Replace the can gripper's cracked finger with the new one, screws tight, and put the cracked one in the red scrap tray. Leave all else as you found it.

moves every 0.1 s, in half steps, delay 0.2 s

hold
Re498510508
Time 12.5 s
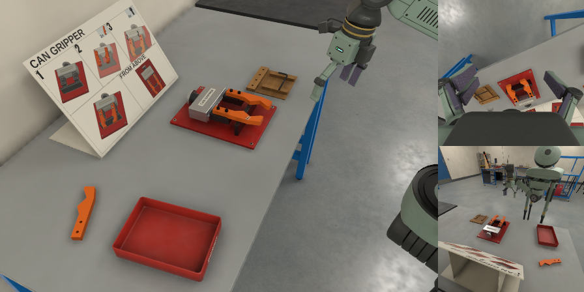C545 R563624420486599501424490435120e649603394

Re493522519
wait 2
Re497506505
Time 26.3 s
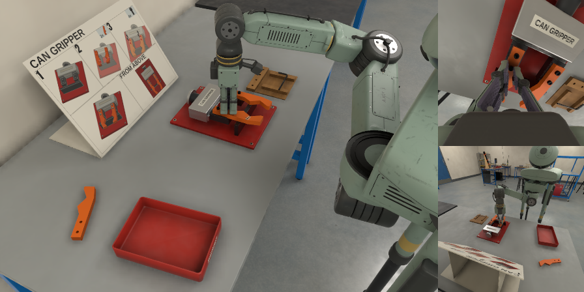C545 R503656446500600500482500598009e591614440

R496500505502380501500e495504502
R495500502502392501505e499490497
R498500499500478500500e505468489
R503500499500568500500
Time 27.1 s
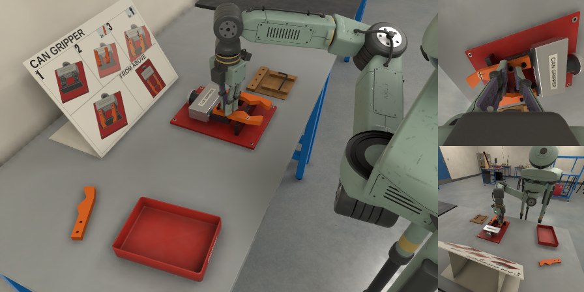C545 R503656446500600500444500583014e592605436

R501500494499622502500e502502501
R499500493500622500500e498506504
R496500494500620500500e497502501
R497500496500606500494e496498500
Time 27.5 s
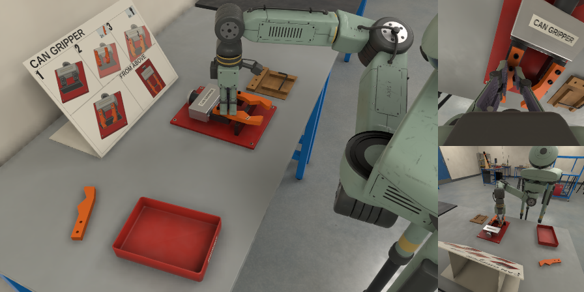C545 R503656445499600500530500595014e593605437

R500500500500524500500
R503500504500432500500
R502500505498388499497e497544516
R502500505500378500500
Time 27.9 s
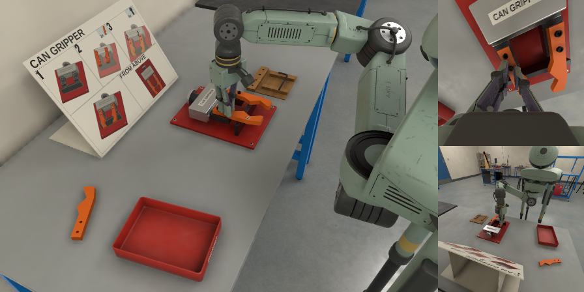C545 R503656444500600501565500576009e592609438

R501502507500378500500e496524509
R499502506500378500500e499502502
R497502505500380500500e496504503
R497502505500378500500e496498500
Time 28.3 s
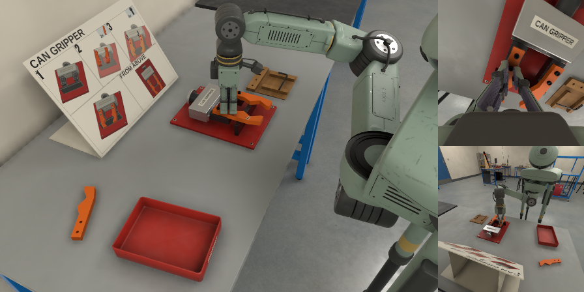C545 R503656446500600500482500598009e591614440

R496502505503378499500e495504502
R496502505502390501500e496494498
R496502503500430500500e500486496
R499502502500472500500
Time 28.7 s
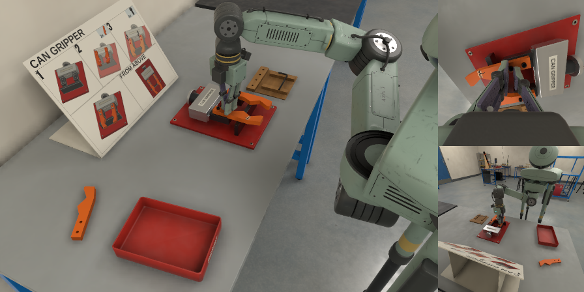C545 R502656447500600500413500549009e591614440

hold
R500502500
R500502500500508500505
R503502499500550500500e505484494
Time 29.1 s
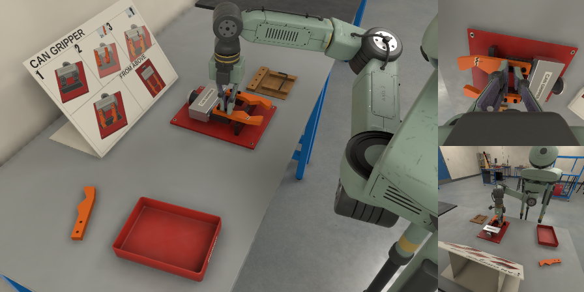C545 R502656447500600500404500529009e591613440

R505502498500596500500e511466486
R504500495500618500500
R503500495500622500500
R503500495500620500500e506484492
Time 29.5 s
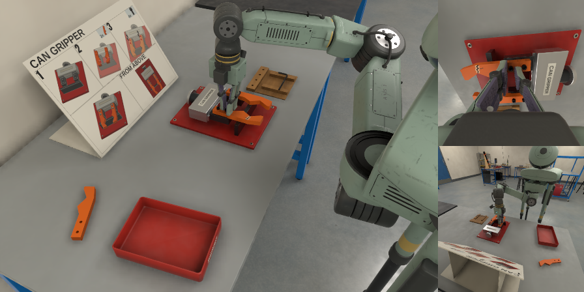C545 R503656447500600500428500569014e592607438

R503500495500622500500e504490495
R499500493500620500500e503498499
R499500493500622500500e498506504
R496500494499622502500e497502501
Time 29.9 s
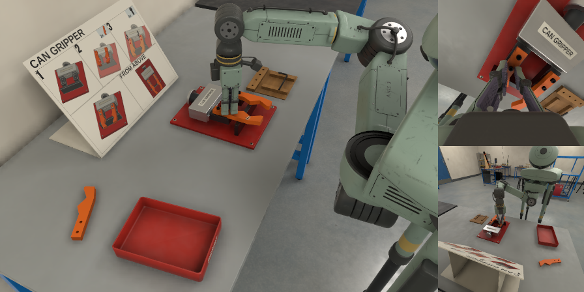C545 R503656445500600500519500598014e593605436

R497500496499604502493e498498499
R500500500500520500500
R501500503500432500500
R502500505500388500500e497542516
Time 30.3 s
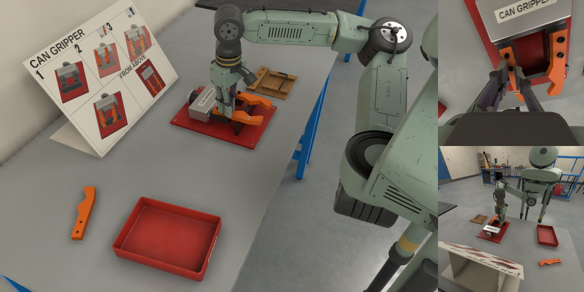C545 R503656444500600500575500566013e592606437

R502500505500380500500
R499500506500378500497e493526510
R499500506500380500500e496506503
R497500505502378501500e496506503
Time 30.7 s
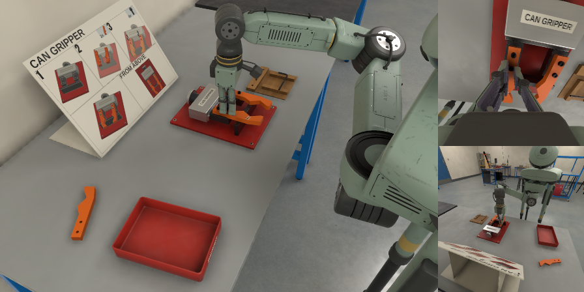C545 R503656445500600500505500600009e592614440

R496500505502378501500e496496500
R496500505500376500500e492504503
R495500502501394498505e497488496
R497500501500478500500e505470489
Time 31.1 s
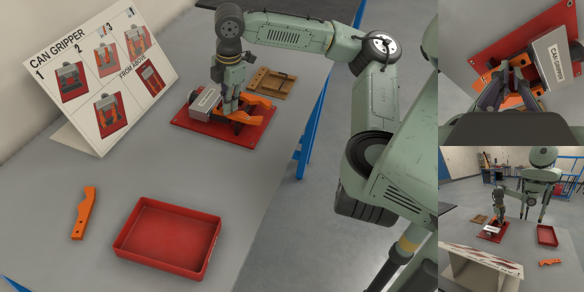C545 R503656447500600500425500567009e591615440

R504500497502568501500e512458484
R506500496500612500500e513458482
R504500495500620500500
R503500495500622500500e506486492
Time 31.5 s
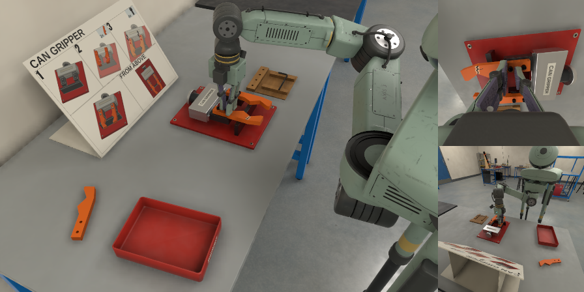C545 R503656446500600501427500568014e592607437

R503500495499622502500e504496497
R501500494499620502500e502502501
R498500495500620500500e498506504
R496500494500620500500e496500500
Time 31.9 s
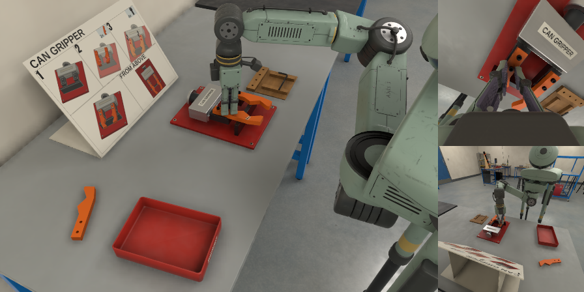C545 R503656445500600500509500600014e593605436

R495500496500606500493e496498500
R500500500500522500500
R503500504500432500500
R502500505500386500500e498544517
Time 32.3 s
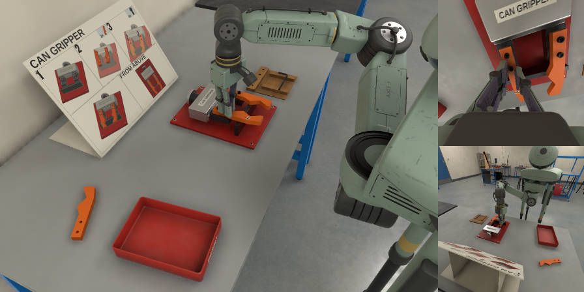C545 R503656444500600501575500566011e592606437

R502500505500378500500
R501500507500378500497e496526509
R499500506500378500500e497504501
R497500505501380498500e495502502
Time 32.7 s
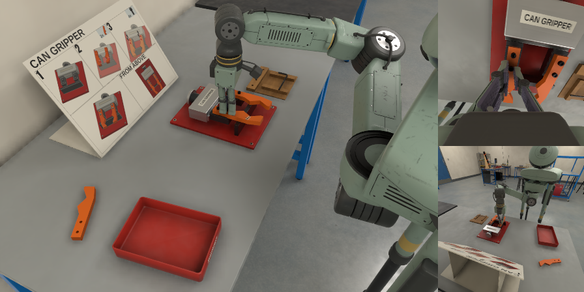C545 R503656445499600500505500600009e592615440

R497500505501380498500e496496500
R496500505500378500500e495502502
R496500503502396501505e499490497
R499500502502478501500e505470489
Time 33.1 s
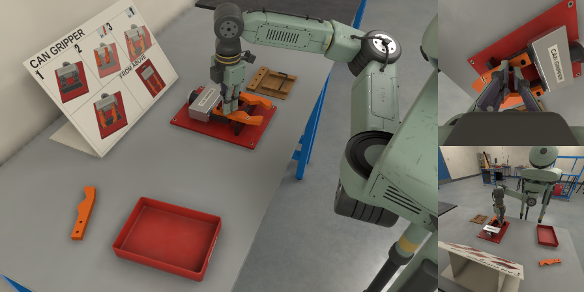C545 R503656447500600500418500558009e591614440

R503500499500568500500e510458483
R504500495499612502500e511456481
R504500495500622500500
R503500495500622500500e505488494
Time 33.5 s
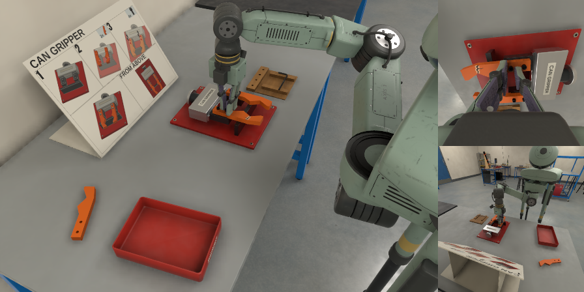C545 R503656447500600500427500568014e592607437

R501500494499620502500
R501500494499622502500e502504501
R499500493500622500500e497508505
R496502494498622499500e496504503
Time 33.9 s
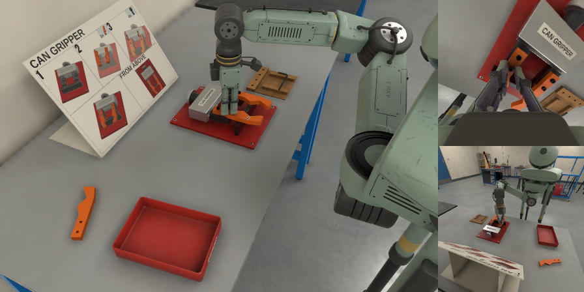C545 R503656445499600501508500600014e593605436

R495500496500604500494e496498500
R500500500500520500500
R503500504500432500500
R503500504500388500497e498544517
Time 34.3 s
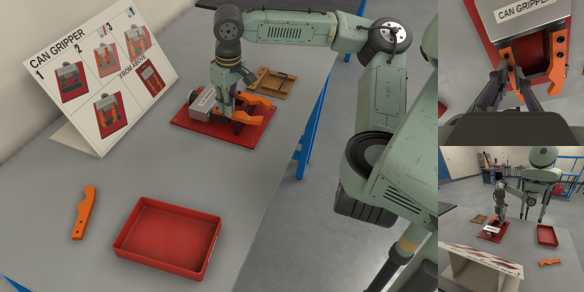C545 R503656444500600501575499566010e592606437

R502500505500380500500
R501500507500380500500e497522507
R499500506500378500500e497502501
R497500505501376498500e495502502
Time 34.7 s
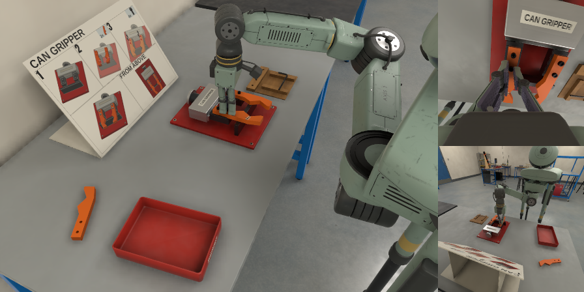C545 R503656445500600500506500600008e591615440

R497500505501378498500e496496500
R496500505500380500500e499504502
R496500503502398501505e499490497
R499500502500478500500e505470489
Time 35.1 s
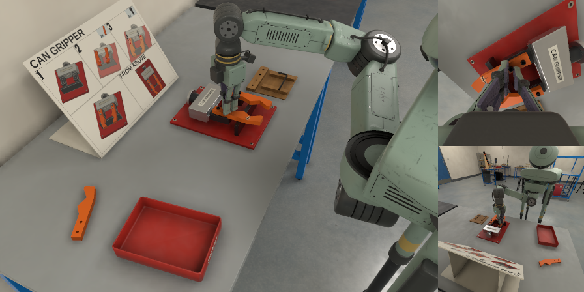C545 R503656446500600500425500566008e591615440

R503500499500568500500e510456483
R504500495499614502500
R504500495500620500500
R503500495500620500500e504482491
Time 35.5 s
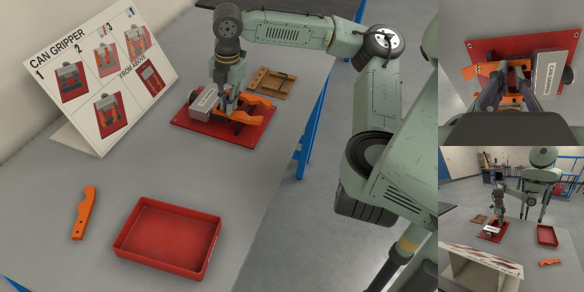C545 R503656447500600500428500569014e592607438

R501500494500622500500e503490495
R501500494499620502500e503500499
R499500493499622502500e501506503
R496500494500620500500e497502501
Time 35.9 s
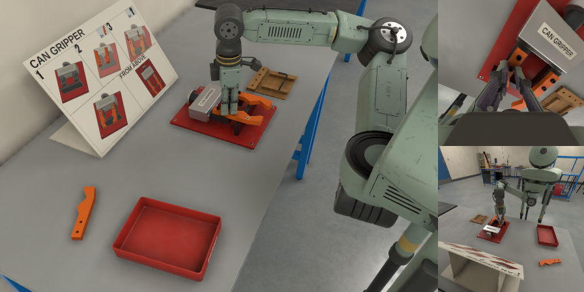C545 R503656445500600500508500600013e593605436

R495500496500604500494e496498500
R500500500500524500500
R503500504500432500500
R502500505500388500500e496546518
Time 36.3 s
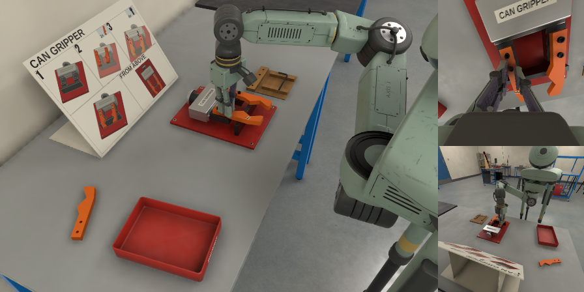C545 R503656444500600501575500566012e592606437

R502500505500378500500
R501500507500378500497e494522508
R499500506501376498500e497500501
R497500505501378498500e495502502
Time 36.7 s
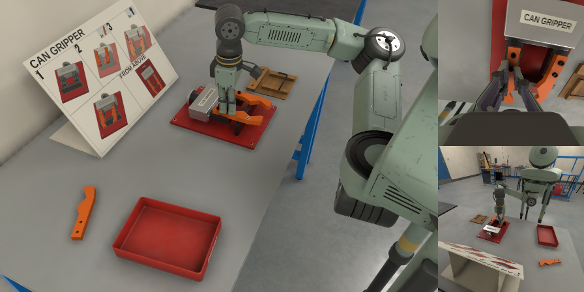C545 R503656445499600500494500600008e592615440

R497500505500380500500e496498500
R496500505500378500500e496506503
R496500505502388501500e499490497
R496500503500428500500
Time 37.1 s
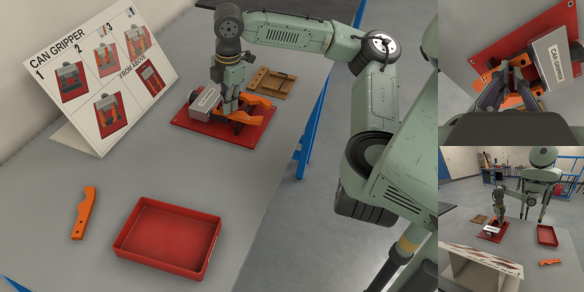C545 R503656446500600500425500567008e591615440

R499500502500474500500e502488496
R500500500
R500500500502500501500
hold
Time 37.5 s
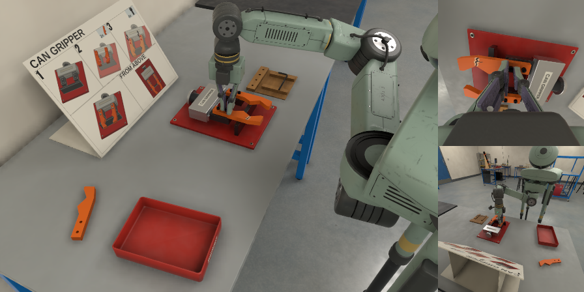C545 R502656447500600500404500528008e591612440

R500500500500508500505
R503500499500550500500
R504500497500594500500e509468486
R504500495500618500500
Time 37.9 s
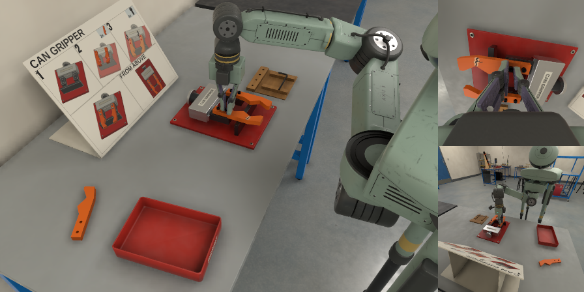C545 R502656447500600500409500542013e591612439

R504498495500624500500
R503500495499620502500e506486492
R503500495499622502500e503490495
R501500494500620500500e501496498
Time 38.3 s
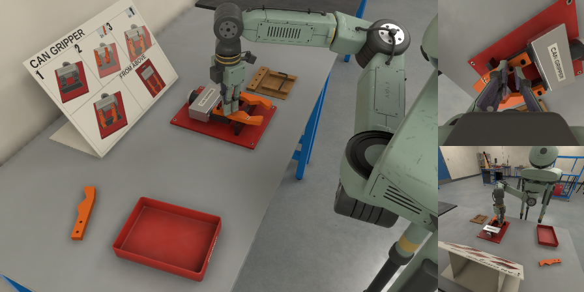C545 R503656446500600500475500597013e593605436

R499500493500620500500e498506504
R496500494500622500500e496504503
R495500496499604502494e496498500
R498498499500524500500
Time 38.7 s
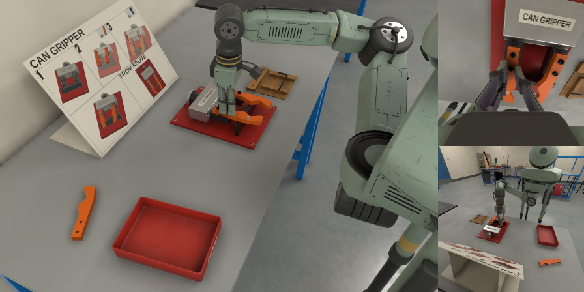C545 R503656444500600501550500586013e593605436

R503500504500432500500
R504500506500388500500e496546518
R502500505500380500500
R501498507500378500497e494524508
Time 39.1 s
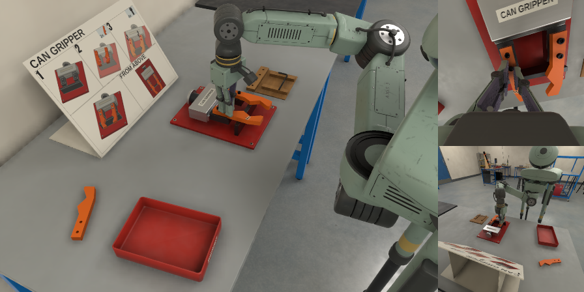C545 R503655445499600500538500593009e592611439

R499498506500378500500e497502501
R497498505501378498500e495502502
R497498505501380498500e496496500
R496498505500376500500e495502502
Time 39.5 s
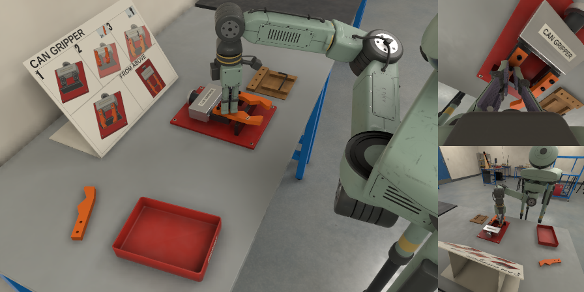C545 R503655446500600500462500592009e591614440

R496498503502394501505e499488497
R499500502502476501500e505470489
R504502497500568500500e510458483
R504502495499614502500
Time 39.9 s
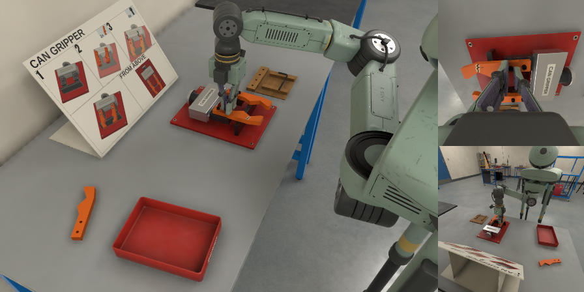C545 R502655447500600501410500544014e591611439

R504500495499622502500
R503500495500622500500e503484493
R501500494500622500500
R499500493500620500500e503498499
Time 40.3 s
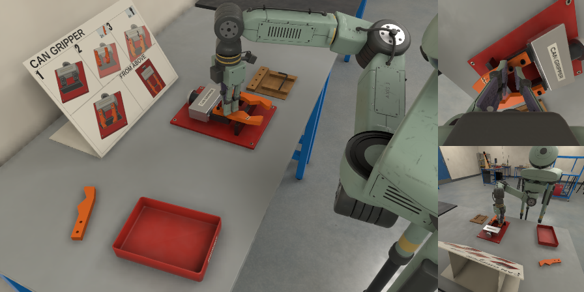C545 R503656446500600500464499593014e593605436

R499500493499620502500e500510504
R496500494499622502500e499504502
R497500496498604499494e497500501
R500498500498524499500
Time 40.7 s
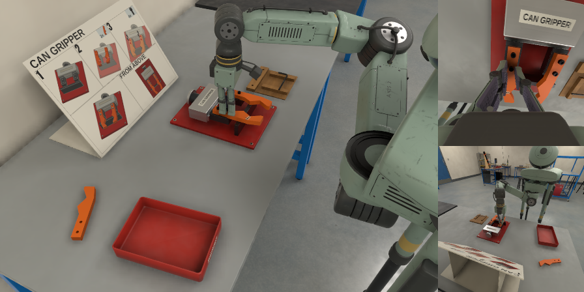C545 R503656444499600501550500587014e593605436

R503498504500434500500
R502498505500386500497e497542516
R501498507500378500500
R499498506500378500500e496524509
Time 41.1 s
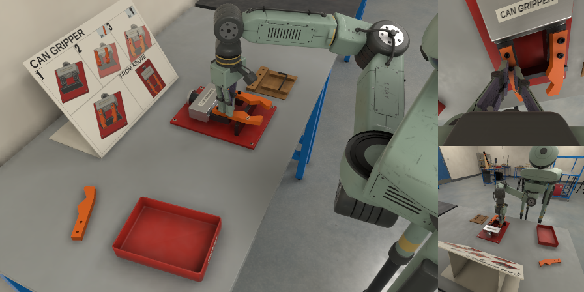C545 R503656445500600500537500593009e592611439

R499498506502378501500e500500500
R497498505502376501500e497502501
R496498505500378500500e497500501
R496498505500380500500e492504503
